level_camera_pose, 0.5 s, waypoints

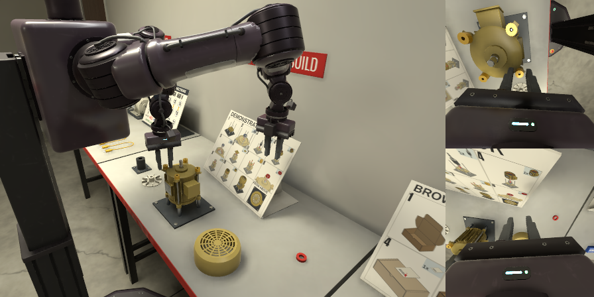R 171 393 786, 0 100 1, 79 0 -61, 27. L -192 459 815, 0 100 0, -91 0 -41, 27. Base. Camera 635, 1 43 90, 100 -2 0
R543598446500600501579500439027 L452615454500600500409500459027 B500500500

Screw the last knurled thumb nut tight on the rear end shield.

L452615454500600500489500401027
